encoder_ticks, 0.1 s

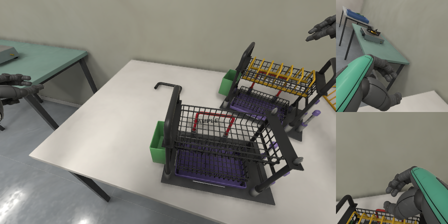R joints 59 65 -18 88 55 -58 61, 662 -466 341, 60 36 -72, 70 -67 25, 16, tips 15 31 124, 23 62 125, 6 62 126, -10 41 66, -21 39 59. L joints -3 29 26 140 9 -58 94, 509 390 257, 89 -27 -37, -36 -92 -19, 31, tips 15 -24 124, 24 -69 125, 6 -70 125, -10 -41 66, -22 -39 60. Torso joints 197. Base. Head 0 34. Camera 167 1 486, 71 0 -71, 0 -100 0
2720,2791,1840,3052,2669,1393,2739,16,15,31,124,23,62,125,6,62,126,-10,41,66,-21,39,59,2017,2374,2339,3638,2145,1391,3113,31,15,-24,124,24,-69,125,6,-70,125,-10,-41,66,-22,-39,60,197,0,0,2048,2048,2440

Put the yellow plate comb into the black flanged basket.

2718,2793,1841,3051,2673,1395,2738,16,15,31,125,23,62,125,6,63,126,-10,41,66,-21,39,59,2018,2373,2336,3640,2142,1388,3114,30,15,-24,124,24,-69,125,6,-70,125,-10,-41,66,-21,-39,60,197,-11,-36,2062,2047,2440
